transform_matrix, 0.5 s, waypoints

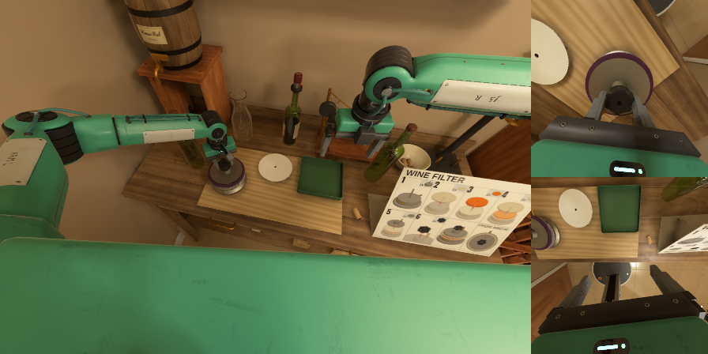R 469 -190 387, 0 0 -100, 0 -100 0, 110. L 590 194 134, 0 0 -100, -44 90 0, 47. Base. Head 3 58. Camera 125 2 801, 52 3 -85, 5 -100 0
right matrix: 1.000 0.000 -0.002 0.469 0.000 -1.000 0.000 -0.190 -0.002 0.000 -1.000 0.387; gripper: 0.110
left matrix: -0.897 -0.442 0.000 0.590 -0.442 0.897 0.004 0.194 -0.002 0.004 -1.000 0.134; gripper: 0.047
base: 0.000 0.000 0.000
head: 0.053 1.014

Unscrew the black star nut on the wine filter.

right matrix: 1.000 0.000 -0.001 0.469 0.000 -1.000 -0.001 -0.189 -0.001 0.001 -1.000 0.387
left matrix: -0.001 -1.000 0.004 0.591 -1.000 0.001 0.005 0.196 -0.005 -0.004 -1.000 0.135; gripper: 0.038
